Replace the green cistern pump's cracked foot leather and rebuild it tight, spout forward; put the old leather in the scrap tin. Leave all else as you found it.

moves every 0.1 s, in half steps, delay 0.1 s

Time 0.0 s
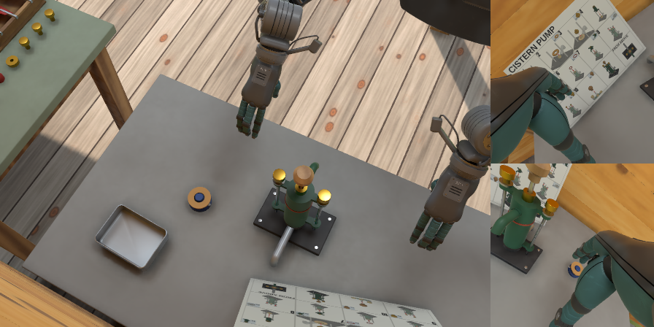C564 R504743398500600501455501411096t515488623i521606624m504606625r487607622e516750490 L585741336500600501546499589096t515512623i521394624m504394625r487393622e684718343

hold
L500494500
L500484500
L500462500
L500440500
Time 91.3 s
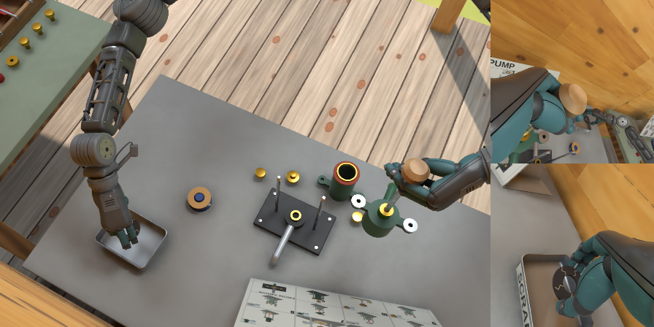C564 R423779341496600491532492406052t516513624i524580625m506580625r490543556e432718453 L555689336419531549545480587000t515447619i523452623m505464618r490456556e654709401

R498512500506500499500
R498526500506500497500
R500540500506500497500
R500548500
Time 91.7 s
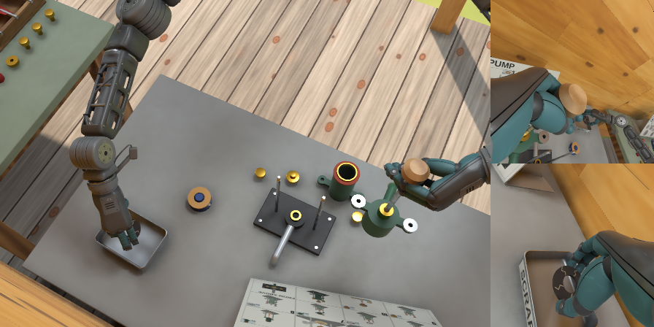C564 R422784341498600495532496405052t516513624i524580625m506580625r490543556e435719450 L555689336419531549545480587000t515447619i523452623m505464618r490456556e654709401

R500546500
R500538498t500512498
R500528498
R500516498
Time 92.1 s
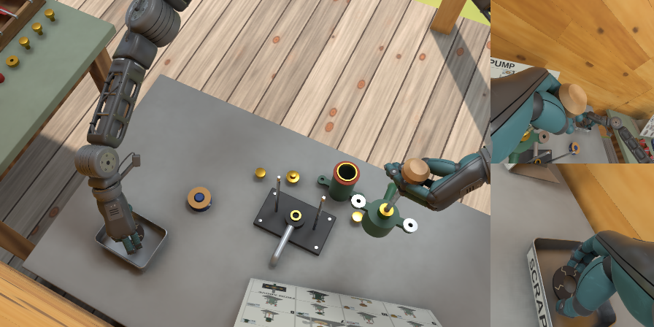C564 R422792342498600495532496405052t516513624i524580625m506581625r490543556e440720447 L555689336419531549545480587000t515447619i523452623m505464618r490456556e654709401

hold
hold
hold
hold
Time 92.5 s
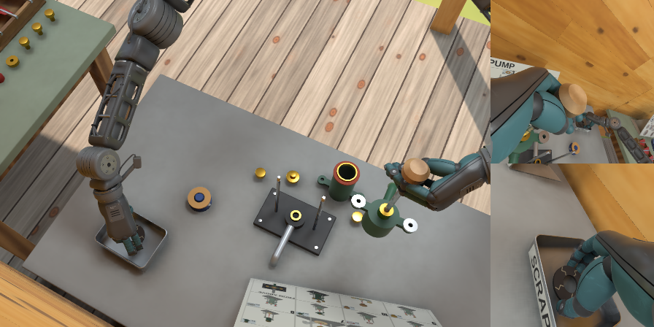C564 R422793342498600495532496405052t515513624i524580625m506581625r490543556e440721447 L555689336419531549545480587000t515447619i523452623m505464618r490456556e654709401

hold
R499498496
hold
hold
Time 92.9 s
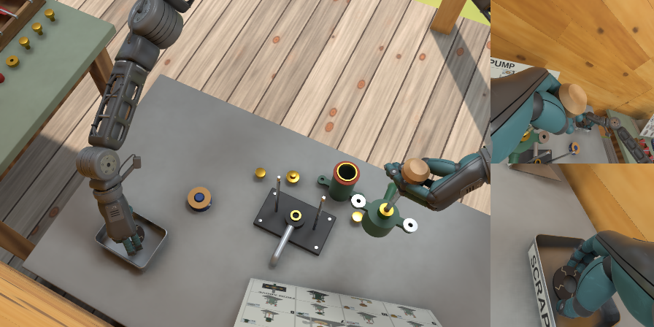C564 R422793341498600495532496405052t515513624i524580625m506581625r490543556e441720446 L555689336419531549545480587000t515447619i523452623m505464618r490456556e654709401

hold
Rt499512499
hold
hold
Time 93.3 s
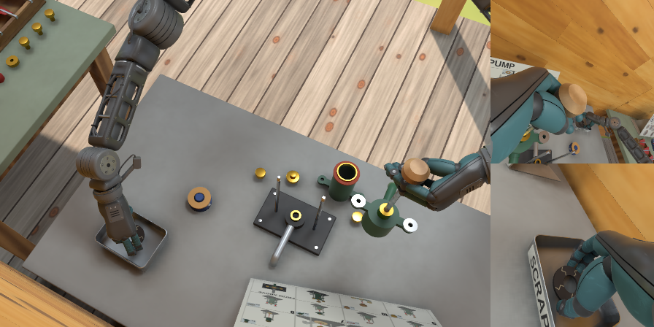C564 R422793341498600495532496405052t514513624i524580625m506581625r490543556e441720446 L555689336419531549545480587000t515447619i523452623m505464618r490456556e654709401

Rt501506500i500497500m500497500
Rt501500500i500501500m500499500
Rt501498500i500503500m500502500
Rt501496500i500504500m500504500
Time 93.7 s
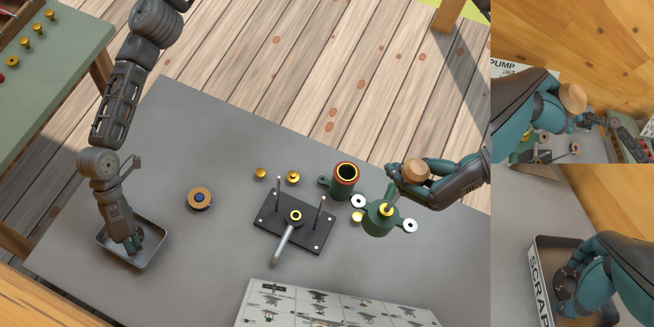C564 R422793341498600495532496405055t515511624i524581625m506581625r490543556e441720446 L555689336419531549545480587000t515446619i523452623m505464618r490456556e654709401

Rt500496500i500504500m500505500
Ri500503500m500503500r500500501
Ri500502500r500498505
Rr500499505
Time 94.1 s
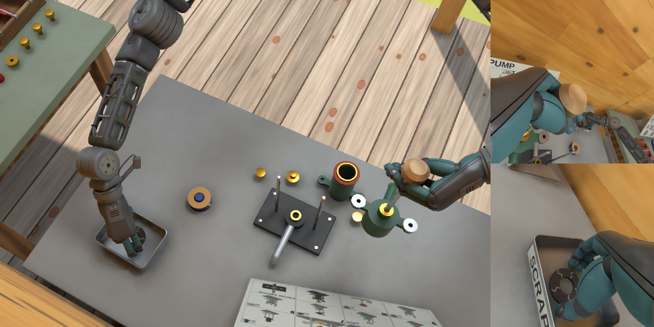C564 R422793341498600495532496405063t515508624i524585625m507586625r490543557e441720446 L555689336419531549545480587000t515446619i523452623m505464618r490456556e654709401

R500492500r500499505
R500480500r500499505
R500462500
R502442498r500499503
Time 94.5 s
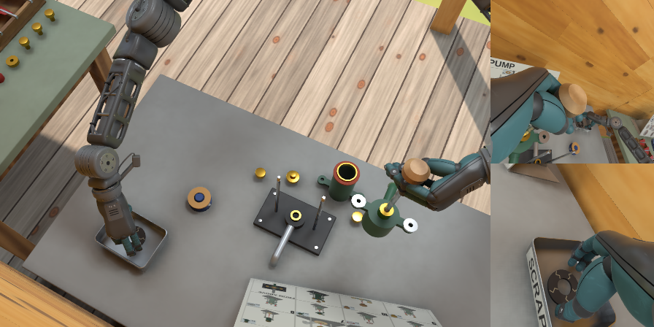C564 R422789342498600495532496405063t515507624i524585625m507586625r490541564e438720448 L555689336419531549545480587000t515446619i523452623m505464618r490456556e654709401

R509434502500502500500t500497500i500504500m500504500r500499502e457480529
R527442515502506502500
R551462531502512502500r500500501
R576484547501516504500
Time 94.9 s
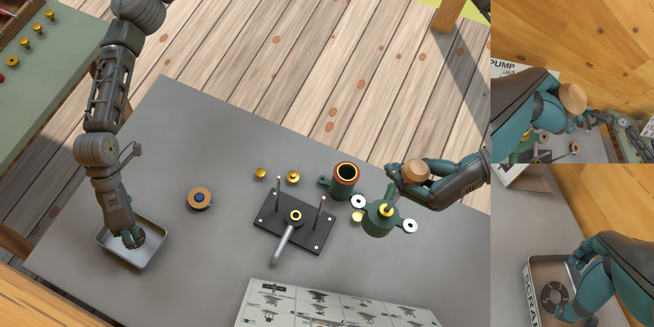C564 R427778345496600496528497404069t515505624i524589625m507589625r490540566e428717457 L555689336419531549545480587000t515446619i523452623m505464618r490456556e654709401

R592498554501520504500
R598500555500520502500
R598498555502520502500
R596498555503520504500
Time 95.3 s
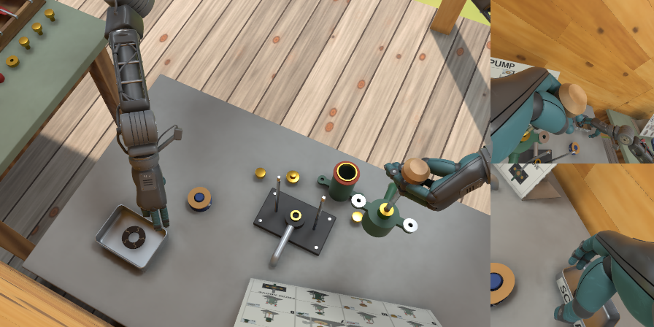C564 R447777356493600498515499401070t515505624i524589625m507589625r490540566e422719468 L555689336419531549545480587000t515446619i523452623m505464618r490456556e654709401

R587502551501520504500
R575514543500516502500
R552522527502510502500
R525528512
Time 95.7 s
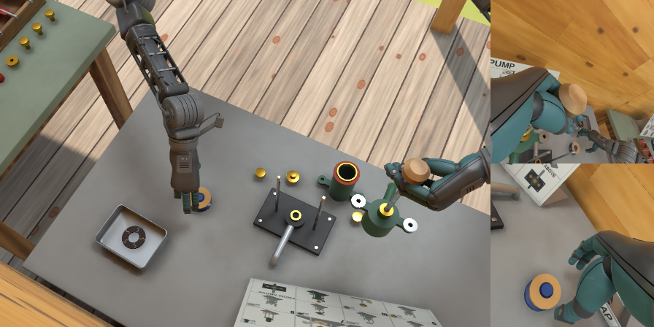C564 R462780366490600499503500400070t515505624i524589625m507589625r490540566e423723470 L555689336419531549545480587000t515446619i523452623m505464618r490456556e654709401

R506522501500502500500
R500512498
R500502498500500500500
hold
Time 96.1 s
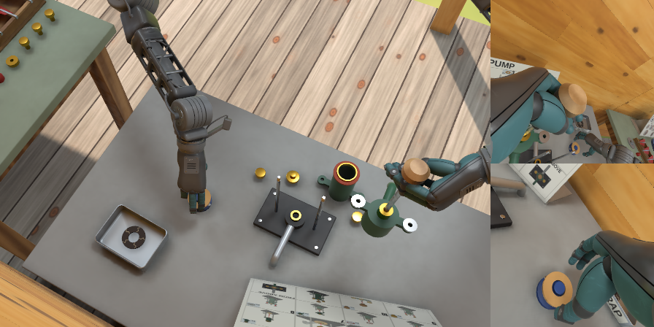C564 R463783366490600500502500400070t515505624i524589625m507589625r490540566e424724470 L555689336419531549545480587000t515446619i523453623m505464618r490456556e654709401

hold
hold
hold
hold
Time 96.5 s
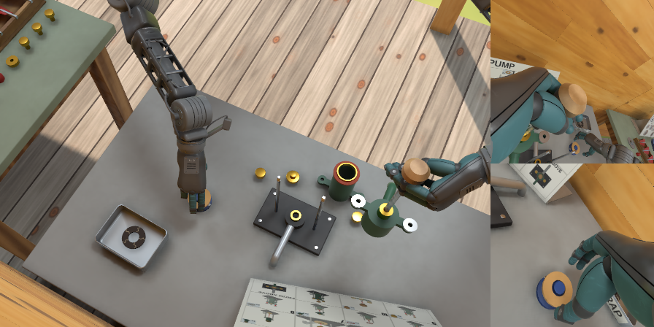C564 R463783366490599500503500400070t515505624i524589625m507589625r490540566e424724470 L555689336419531549545480587000t515446619i523453623m505464618r490456556e654709401

hold
hold
hold
hold
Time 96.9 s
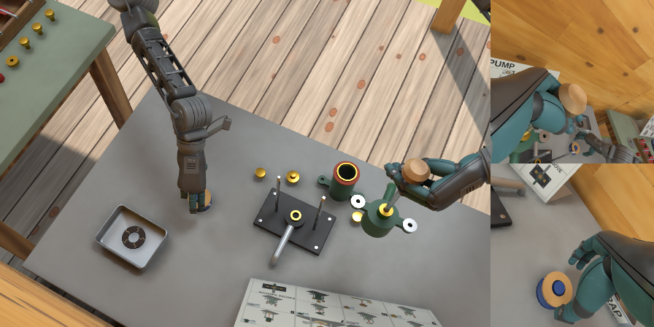C564 R463783366490599500503500400070t515505624i524589625m507589625r490540566e424724470 L555689336419531549545480587000t515446619i523453623m505464617r490456556e654709401

hold
hold
hold
R502508498
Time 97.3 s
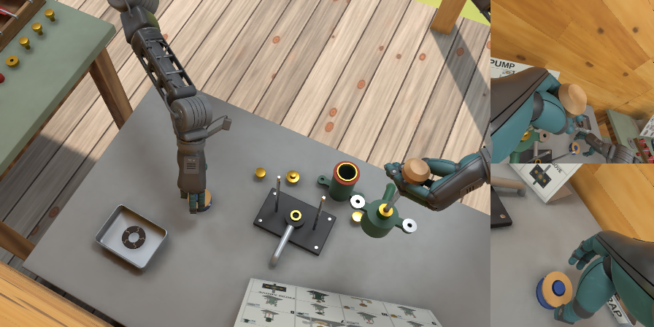C564 R463783366490599500503500400070t515505624i524589625m507589625r490540566e424724470 L555689336419531549545480587000t515446619i523453623m505464617r490456556e654709401

R504518497
R504528497
R502530498
R502528498
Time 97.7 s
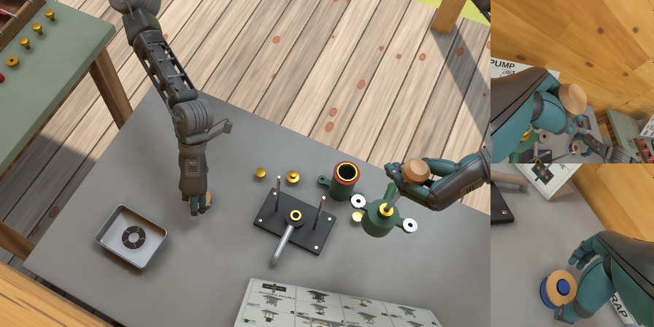C564 R463788366490599500503500400070t515505624i524589625m507589625r490540566e425726470 L555689336419531549545480587000t515446619i523453623m505464617r490456556e654709401

R500520498
R500512498
hold
hold
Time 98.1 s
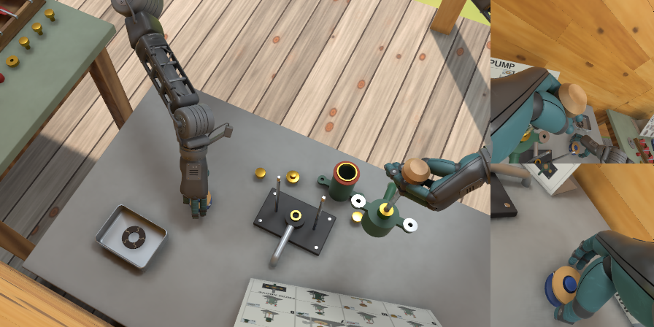C564 R463791366490599500503500400070t515505624i524589625m507589625r490540566e426727470 L555689336419531549545480587000t515446619i523453623m505464617r490456556e654709401

Rt500507500i500494500m500494500
Rt500513500i500488500m500488500
Ri500488500m500488500
Rt500504500i499499500m500499500r500500499
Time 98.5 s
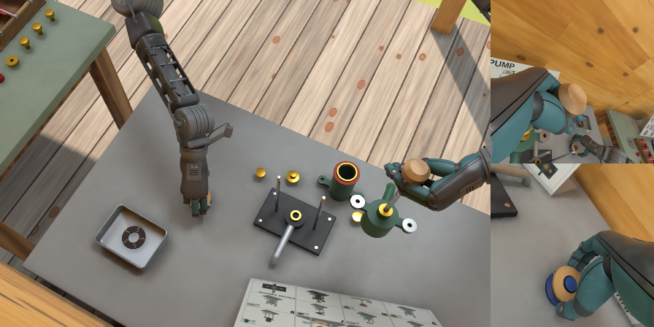C564 R463791366490599500503500400053t515512624i524580625m507581626r490540566e426727470 L555689336419531549545480587000t515446619i523453623m505464617r490456556e654709401

Rt501508500i499499500m500499499r500500497
Rt501512499i499498500m500497499
Ri500495500r500500497
R500494498t500511499i500493500m500493499r500500497
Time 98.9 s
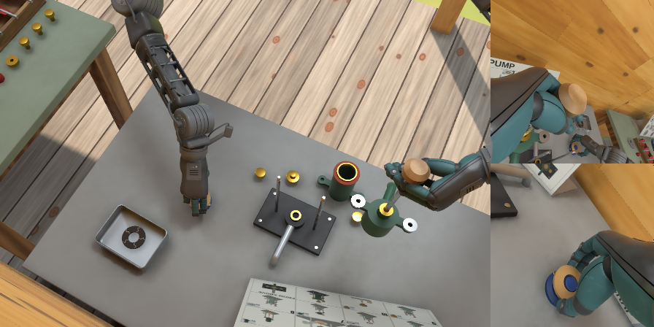C564 R463791366490599500503500400052t515515624i524582626m507582625r490540563e426727470 L555689336419531549545480587000t515446619i523453623m505464617r490456556e654709401

R500488498m500492499e496490499
Ri499493499r500500497e496490499
Rr500500497
hold
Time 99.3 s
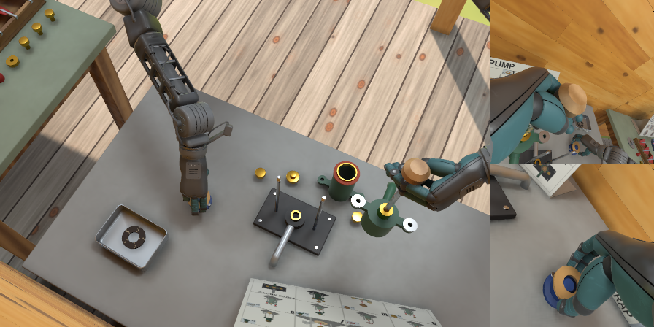C564 R463789366490599500503500400052t515514625i524580625m507581625r490540560e425726470 L555689336419531549545480587000t515446619i523453623m505464617r490456556e654709401

Rt501512499i499495500m500494499r500501497
hold
R500496498
R500486500r500501499
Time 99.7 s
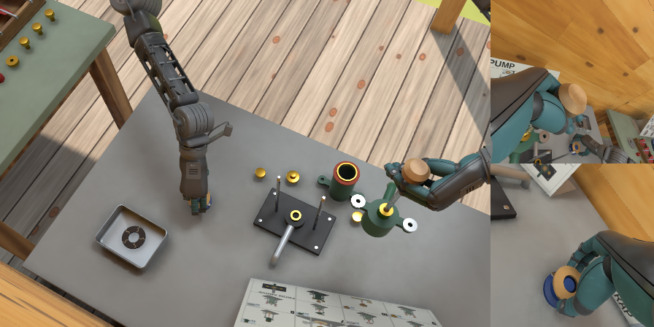C564 R463789366490599500503500400052t515514625i524580626m507581625r490541557e425726470 L555689336419531549545480587000t515446619i523453623m505464617r490456556e654709401

R500472500
R500456498
R511448502
R536454518
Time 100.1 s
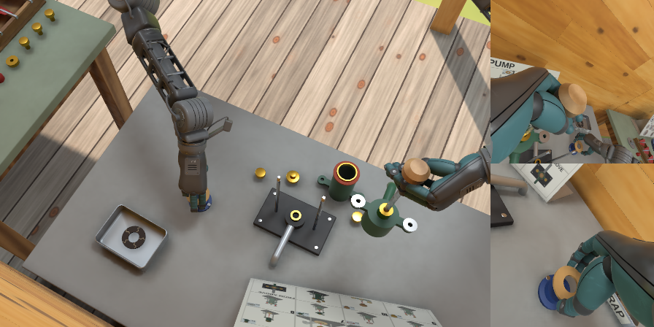C564 R464781366490599500503500400052t515514625i524580626m507581625r490542556e424724470 L555689336419531549545480587000t515446619i523453623m505464617r490456556e654709401

R566466534
R584484547
R593494550e511514494
R595500551
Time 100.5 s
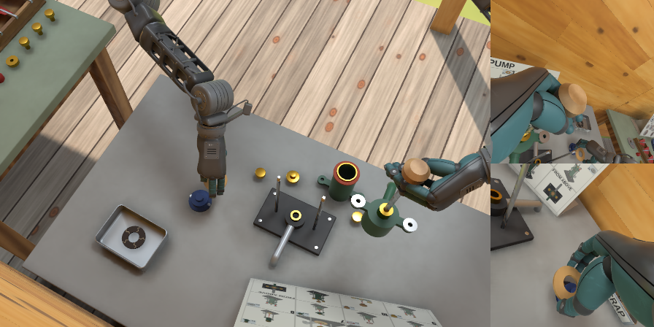C564 R479777375490599500503500400052t515514625i524580626m507581625r490542556e425726470 L555689336419531549545480587000t515446619i523453623m505464617r490456556e654709401

R596498547
R600502542
R601504530500498500500
R603510507500490500500
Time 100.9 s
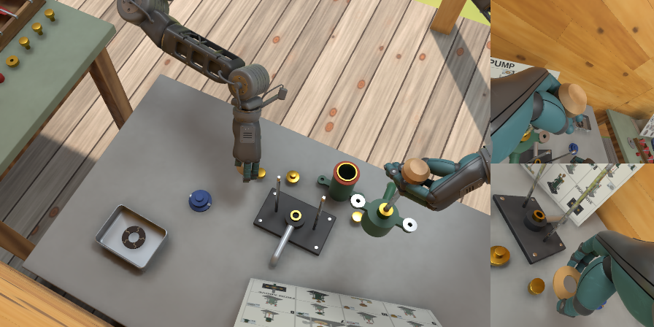C564 R500777384490599500503500400052t515514625i524580626m507581625r490542556e432732465 L555689336419531549545480587000t515446619i523453623m505464617r490456556e654709401

R600514481500482500500e555516447
R593518462500478500500
R575514447500482500500
R549510436500490500500t500512498i500495499r500501499
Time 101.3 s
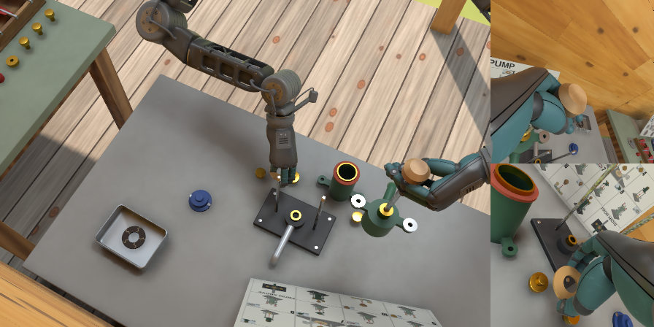C564 R519780378490599499516500401052t515514625i524580626m507581625r490542556e444734454 L555689336419531549545480587000t515446619i523453623m505464617r490456556e654709401

R525506428
R510504425
R506502424
R506500424500500498500e536480465
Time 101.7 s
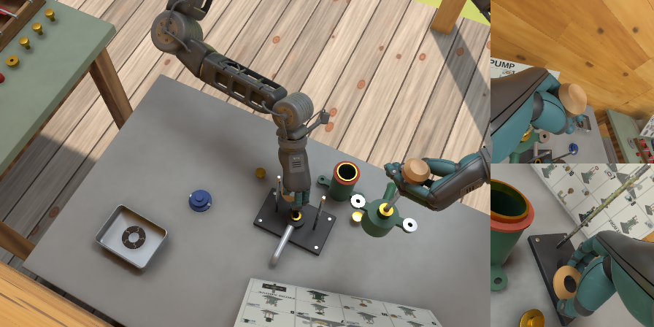C564 R522781363490599499517500402052t514514624i524580625m507581625r490543555e453733446 L555689336419531549545480587000t515446619i523453623m505464617r490456556e654709401

R505502432
R503504453
R501508475 Li494523486
hold
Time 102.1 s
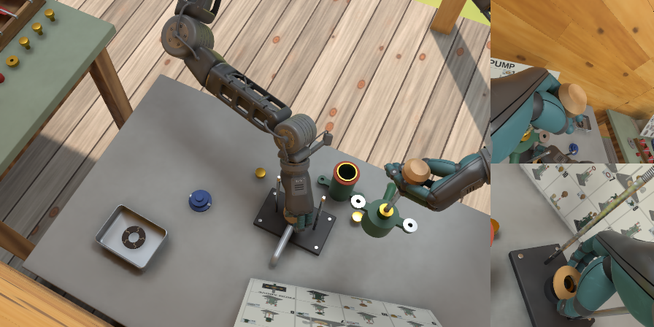C564 R524783352490600499518501402052t514514624i524580625m507581625r490543555e459730441 L555689336419531549545480587000t515446619i523453623m505464617r490456556e654709401

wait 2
R500500498
R500500498
R500502498
R500506500
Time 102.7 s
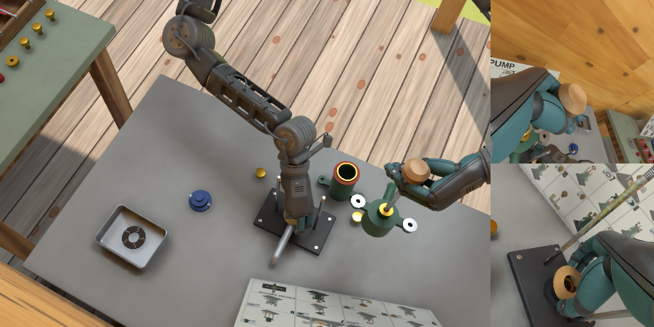C564 R523783352490600499517500402052t514514624i524580625m507581625r490543555e459730441 L555689336419531549545480587000t515446619i523453623m505464617r490456556e654709401

R502508500
hold
R502502498
R502502498
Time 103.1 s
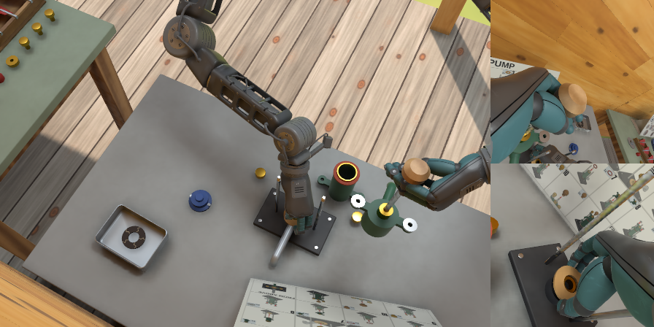C564 R524784352490600499517500402052t514514624i524580625m507581625r490543555e459731442 L555689336419531549545480587000t515446619i523453623m505464617r490456556e654709401

hold
hold
R500500500
R498500502
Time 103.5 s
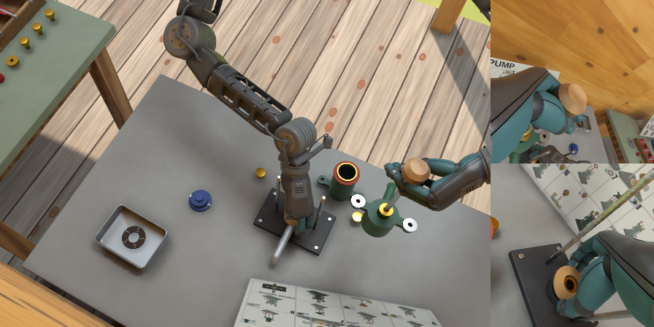C564 R524784352490600499517500402052t514514624i524580625m507581625r490543555e460731442 L555689336419531549545480587000t515446619i523453623m505464617r490456556e654709401

R498502500
R498502498
R499500496
hold
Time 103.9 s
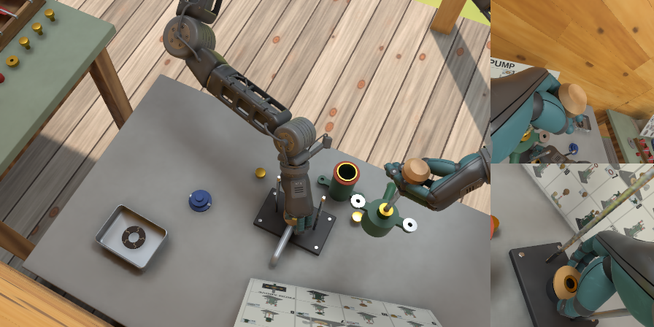C564 R523785352490600499517500402052t514514624i524580625m507581625r490543555e459731442 L555689336419531549545480587000t515446619i523453623m505464617r490456556e654709401

hold
R502500498
hold
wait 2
R500504500
